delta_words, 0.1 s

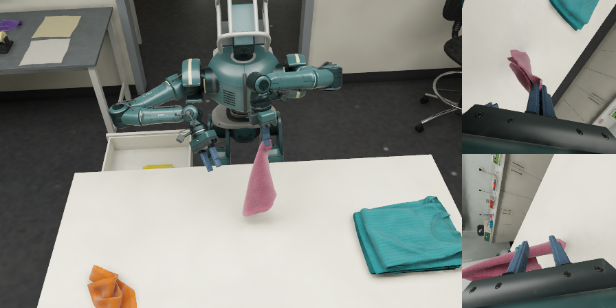R -111 1207 1132, 36 58 -73, -64 72 25, 41. L 77 1060 1098, 12 94 -31, 33 -34 -88, 3. Base. Camera 2281, -3 71 70, 100 4 0

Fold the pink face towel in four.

R right 6 down 6 away 2 tipnear 4 ccw 3 tipleft 2 L right 1 near 3 ccw 2 close 2 B500500500
